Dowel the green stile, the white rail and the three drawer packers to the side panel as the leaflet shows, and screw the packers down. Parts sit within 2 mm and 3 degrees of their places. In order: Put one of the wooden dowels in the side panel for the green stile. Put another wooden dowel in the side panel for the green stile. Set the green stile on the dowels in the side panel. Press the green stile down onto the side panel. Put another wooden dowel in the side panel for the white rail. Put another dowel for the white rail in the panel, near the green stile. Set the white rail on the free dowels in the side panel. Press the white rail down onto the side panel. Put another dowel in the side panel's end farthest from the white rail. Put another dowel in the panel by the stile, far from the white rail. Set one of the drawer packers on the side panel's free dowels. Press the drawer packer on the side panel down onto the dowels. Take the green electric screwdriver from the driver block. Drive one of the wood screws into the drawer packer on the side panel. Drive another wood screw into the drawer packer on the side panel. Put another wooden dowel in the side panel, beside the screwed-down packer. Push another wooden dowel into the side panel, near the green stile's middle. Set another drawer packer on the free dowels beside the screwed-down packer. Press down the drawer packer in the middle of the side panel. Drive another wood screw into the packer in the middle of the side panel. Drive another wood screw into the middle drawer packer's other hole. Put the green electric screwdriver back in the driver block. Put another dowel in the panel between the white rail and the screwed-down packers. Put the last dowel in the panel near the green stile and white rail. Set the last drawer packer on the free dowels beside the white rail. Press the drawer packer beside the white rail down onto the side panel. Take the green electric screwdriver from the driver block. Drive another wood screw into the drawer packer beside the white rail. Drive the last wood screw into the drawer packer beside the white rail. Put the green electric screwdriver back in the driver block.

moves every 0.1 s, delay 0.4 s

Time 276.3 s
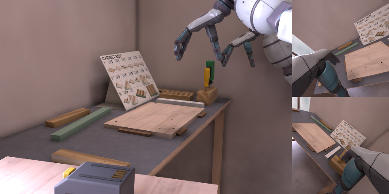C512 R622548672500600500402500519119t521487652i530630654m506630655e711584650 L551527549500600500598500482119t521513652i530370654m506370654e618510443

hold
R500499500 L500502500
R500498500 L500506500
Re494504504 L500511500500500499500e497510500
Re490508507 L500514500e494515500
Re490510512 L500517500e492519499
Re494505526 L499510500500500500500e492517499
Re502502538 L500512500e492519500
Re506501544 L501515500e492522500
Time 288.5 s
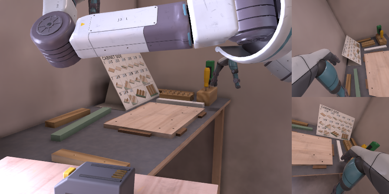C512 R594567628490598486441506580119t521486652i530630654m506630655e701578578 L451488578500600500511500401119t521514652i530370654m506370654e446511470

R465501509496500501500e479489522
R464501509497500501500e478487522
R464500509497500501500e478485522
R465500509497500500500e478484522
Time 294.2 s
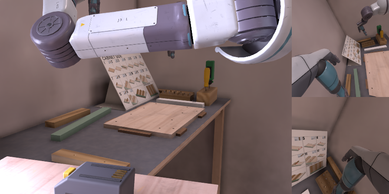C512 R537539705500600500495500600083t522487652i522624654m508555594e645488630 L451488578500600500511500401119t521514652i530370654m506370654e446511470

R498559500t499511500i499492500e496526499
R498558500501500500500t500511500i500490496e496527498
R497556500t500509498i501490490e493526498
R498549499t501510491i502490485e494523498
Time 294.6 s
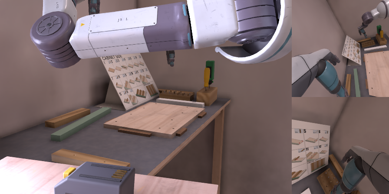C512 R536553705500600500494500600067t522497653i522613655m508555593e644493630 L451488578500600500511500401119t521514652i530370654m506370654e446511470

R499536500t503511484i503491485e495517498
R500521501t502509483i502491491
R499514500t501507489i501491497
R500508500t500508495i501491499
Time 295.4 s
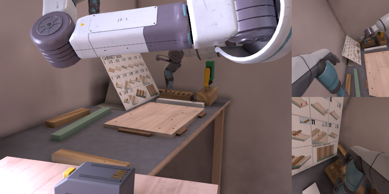C512 R535588705500600500494500600027t524524635i525588635m508555593e640510629 L451488578500600500511500401119t521514652i530370654m506370654e446511470

Rt500499499i500498499
Rt501504497i502492497m500500498
Rt500498500i500499500m501500500
Rt500502501m500500501
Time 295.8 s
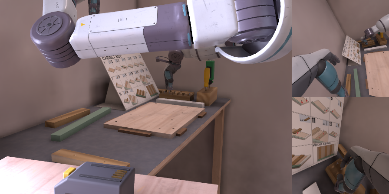C512 R535589705500600501493499600013t524533634i526579636m508555593e640510629 L451488578500600500511500401119t521514652i530370654m506370654e446511470

R499502499t500503501
R498507499t501505498i501496498m500500499
R498511498t500502500i500501500m500499500
R499512499t500501500m500500501
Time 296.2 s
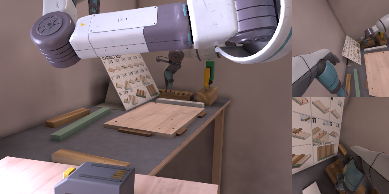C512 R535589705500600501493500600007t524537632i527573634m508555592e640510629 L451488578500600500511500401119t521514652i530370654m506370654e446511470

R499509500m500500501
hold
hold
L500500500
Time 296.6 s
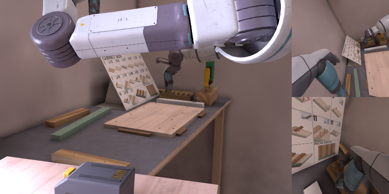C512 R534591705500600500493500600004t525540632i527574634m508554592e639512629 L451488578500600500511500401119t521514652i530370654m506370654e446511470

hold
R501500500501501501500t500503500i500498500
Rt499505500i500495500
R501501500
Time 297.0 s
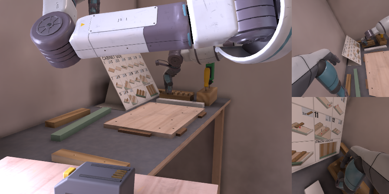C512 R534594705500600500493500600005t525540633i527577635m508554593e639513628 L451488578500600500511500401119t521514652i530370654m506370654e446511470

R500500500t500503500i501495500
Rt500503500i500495500
Ri500495500
Rt500503500i500495500
Rt500499500i500499500
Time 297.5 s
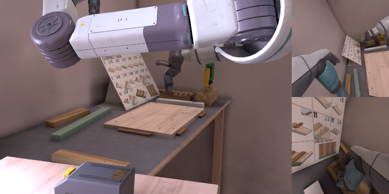C512 R534594705499600501494499600000t524544633i527573635m508554593e639513629 L451488578500600500511500401119t521514652i530370654m506370654e446511470

Rt501501499i501499499m500500499
Rt501503498i501498498m500499496
hold
Ri500497499m500500496
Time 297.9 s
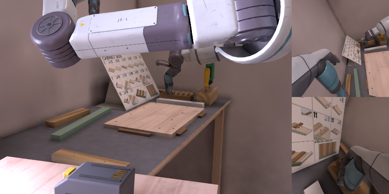C512 R534594705499600501494499600000t524546633i527568636m509554593e639513629 L451488578500600500511500401119t521514652i530370654m506370654e446511470

Rm500500496
Rm500500496
Rm500500496
R500500500
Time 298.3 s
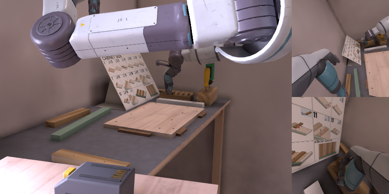C512 R534594705499600501494499600000t524546633i528568635m509553590e639513629 L451488578500600500511500401119t521514652i530370654m506370654e446511470

R500497500m500500497
R500494500
R500489500m500501498
R500486500e502490501
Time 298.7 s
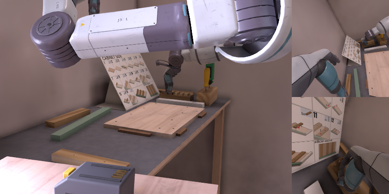C512 R534594705499600501494499600000t524546633i528567636m509554585e639513629 L451488578500600500511500401119t521514652i530370654m506370654e446511470

R500482500
R500478499
R500476492499498500500
R500477481499496500500
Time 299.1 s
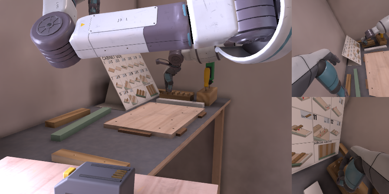C512 R534591705499600501494499600000t524546633i528567636m509554582e640512629 L451488578500600500511500401119t521514652i530370654m506370654e446511470

R499486460500494499500e520490502
R498496442500491499500e522493502
R498501434499490499500e522497501
R498502434499490499500e520499500
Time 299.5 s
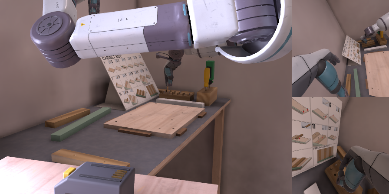C512 R534583703499600501493499600000t524546633i528567636m509555581e642508629 L451488578501600500511500401119t521514652i530370654m506370654e446511470

R497503433499490500500e516500499
R498503433499490500500e514501499
R498502433498489500500e510501499
R499503433498489499500e506501500
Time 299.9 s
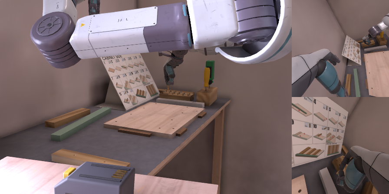C512 R534579683500600502482498598000t524546633i528567636m509555581e651505630 L451488578501600500511500401119t521514652i530370654m506370654e446511470

R498502433498490499500e502502500
R497503433499490499500e497504500
R497502433499489499500e494504500
R498503433499489499500e491504500
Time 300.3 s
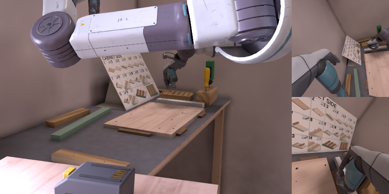C512 R533580655499600502467498594000t524546633i528567636m509555581e657505630 L451488578501600500511500401119t521514652i530370654m506370654e446511470

R498502433499490500500e487504500
R497502433499490500500e483505500
R497502434499490499500e479507500
R498502434499490499500e475507499
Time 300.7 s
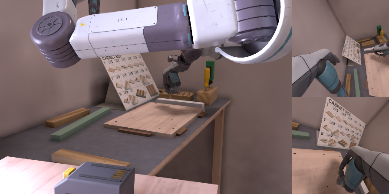C512 R532580627499600502454498589000t524546633i528567636m509555581e657506630 L451488578501600500511500401119t521514652i530370654m506370654e446511470

R498502434499489500500e471509497
R498502434499489500500e467509496
R498502434499490499500e462510496
R497503439500491499500e461510495
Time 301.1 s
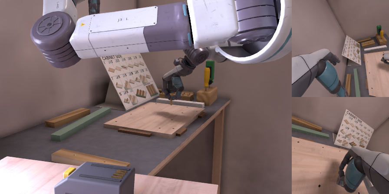C512 R531581600499600501441498581000t524546633i528567636m509555581e650509630 L451488578500600500511500401119t521514652i530370654m506370654e446511470

R498511455500493500500e470513494
R499515472499495500500
R500516488
R500511497
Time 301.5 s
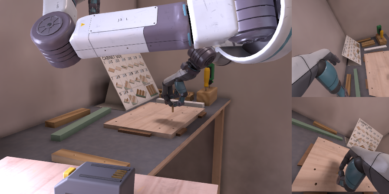C512 R530581572499600501430499571000t524546633i528567636m509555581e637512628 L451488578500600500511500401119t521514652i530370654m506370654e446511470

R501507500
hold
R500500500
hold
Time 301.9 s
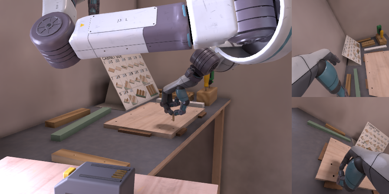C512 R530586558499600500425499566000t524546633i528567636m509555581e628518626 L451488578501600500511500401119t521514652i530370654m506370654e446511470

R500501500
R499506500
R499511500501500500500
R500512500
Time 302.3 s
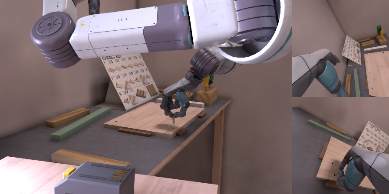C512 R530588558499600500425499566000t524546633i528567636m509555581e628519626 L451488578500600500511500401119t521514652i530370654m506370654e446511470

R500510500i501496498m500501499e499503499
R500507500
R500505500
R500503500
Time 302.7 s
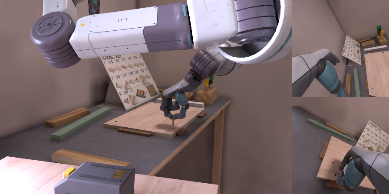C512 R530591558499600500425499566000t524546633i528567636m509555581e628520626 L451488578500600500511500401119t521514652i530370654m506370654e446511470

R500502500
hold
hold
hold
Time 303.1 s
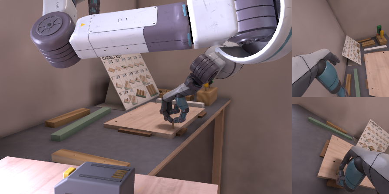C512 R530594558499600501425499566000t524546633i528567636m509556581e628522625 L451488578500600500511500401119t521514652i530370654m506370654e446511470

R499504501t501506498i501496497m500499501
R499507501t502512495i502490494m500499502
R500510500t503519490i503484489m500500501
R499513500t503522489i503483489m500500499
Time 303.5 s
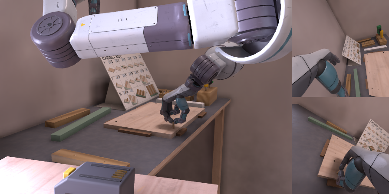C512 R530594558499600501425499566000t524545633i528567635m509556580e628522625 L451488578500600500511500401119t521514652i530370654m506370654e446511470

R499514500m500501498
R499514501m500500498
Rt504521488i504482489
Rm500500499
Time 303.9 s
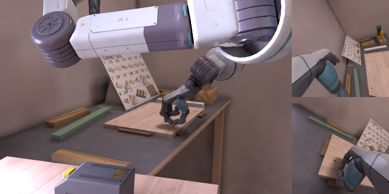C512 R530595558499600501425498566000t524545633i529566635m509555582e628523625 L452488578500600500511500401119t521514652i530370654m506370654e446511470

hold
hold
R500508500t503517492i503487493
R500505500t501506498i501495498e497498500
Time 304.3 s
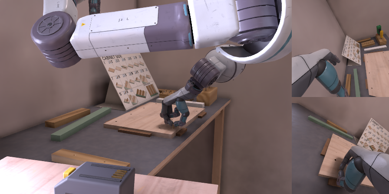C512 R530597558498600501425498566000t523545633i528566634m509555579e629524625 L452488578500600500511500401119t521514652i530370654m506370654e446511470

R500502500t500499500i500499500
R500499500i500501500
R500497500t500499500
R500494500t500498500i500502500
R500490500t500496500i499503500
R500487501t501495500i499508500m500499505
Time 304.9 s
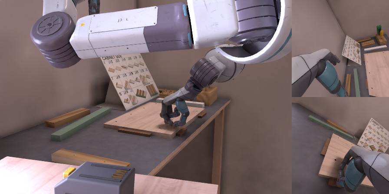C512 R530597558499600501425499566000t523544633i528566634m509556579e628523625 L451488578500600500511500401119t521514652i530370654m506370654e446511470

R500481504t501497500i499508501m500500507
R502478512500502500500t501500500m500500507e508482505
R505483533500505500500m500500507e524480508
R507491555499508500500m500499506e540483508
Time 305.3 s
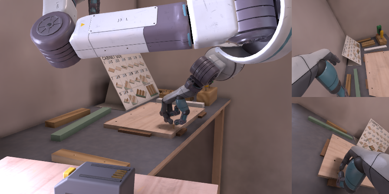C512 R530595558499600501425498566000t523542633i528568634m509556579e628522625 L451488578500600500511500401119t521514652i530370654m506370654e446511470

R510498566499510499500i500501500m500499505e547488507
R510498569500511500500m500500502e544487505
R510498567500511500500m500500501e540489503
R510498566500510500500e536491501
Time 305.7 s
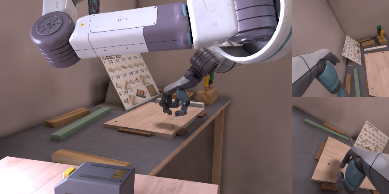C512 R530587565498600501427498568006t524540633i527576635m509555588e632516627 L451488578501600500511500401119t521514652i530370654m506370654e446511470

R509497567500510500500e532491500
R510498567501510500500e527492499
R510498567501511501500e523493499
R510499567501511501500e519494499
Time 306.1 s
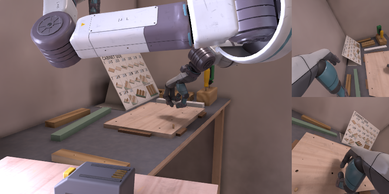C512 R535586593499600500438500578005t524540633i527577635m509554592e651511629 L452488578500600500511500401119t521514652i530370654m506370654e446511470

R509498567500510500500e514495499
R509497567501510500500e511495499
R509498567501510500500e507496499
R510499567501510500500e503497500
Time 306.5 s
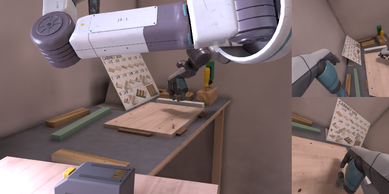C512 R538585620499600500450500586005t524540633i527577635m509554592e662507629 L451488578500600500511500401119t521514652i530370654m506370654e446511470

R510498567501511500500e500498500
R510499567501511500500e496499501
R509497567501510501500e492499501
R509499566501510500500e489500501
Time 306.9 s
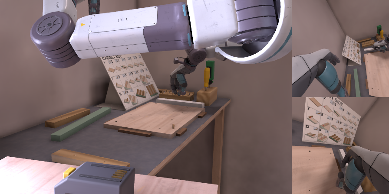C512 R542584648500600500463500593005t524540633i527577635m509554592e667505629 L451488578500600500511500401119t521514652i530370654m506370654e446511470

R509498567501510500500e484500502
R509500564501510500500e481502502
R507507549502508500500e482506501
R503512532502505500500e486507500
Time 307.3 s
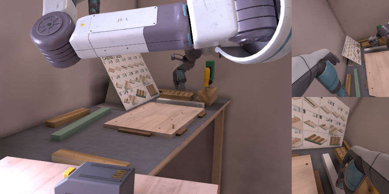C512 R547583677500600500477500597005t524540633i527577635m509554592e665505629 L451488578500600500511500401119t521514652i530370654m506370654e446511470

R501516515e492508499
R500513505e497507499
R499506500e499503499
Re500501500
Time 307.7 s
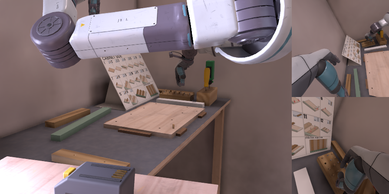C512 R551583702500600500491500600005t524540633i527577635m509554592e658505630 L451488578500600500511500401119t521514652i530370654m506370654e446511470

hold
hold
R500506500500501500500
R501513500
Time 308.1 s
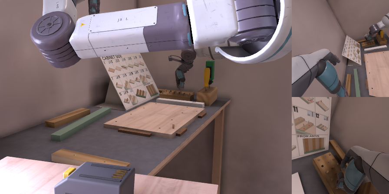C512 R551588706500600500492500600005t524540633i527577635m509554592e655508630 L451488578500600500511500401119t521514652i530370654m506370654e446511470

R500516499
R499511500
R499505500501500501500
hold
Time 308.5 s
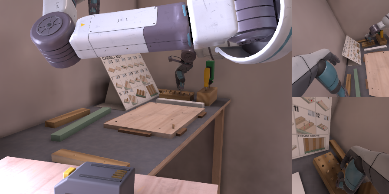C512 R551589706500600501493499600005t524540633i527577635m509554592e655508630 L451488578500600500511500401119t521514652i530370654m506370654e446511470

hold
hold
hold
hold
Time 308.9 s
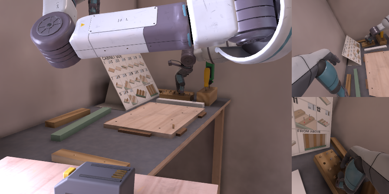C512 R551594706500600501493499600005t524540633i527577635m509554592e654511629 L451488578500600500511500401119t521514652i530370654m506370654e446511470

Rt500503500i500497500
R501500500499500499500t500505500i500495500
hold
R500499500t500503500i501495500
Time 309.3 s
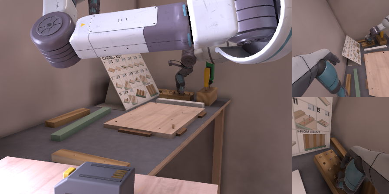C512 R551594706499600501493499600005t524540633i527577635m509554592e655511629 L451488578500600500511500401119t521514652i530370654m506370654e446511470

Rt500503500i501495500
Rt500503500i501495500
Rt500504500i500495500
Rt500500499i500500499
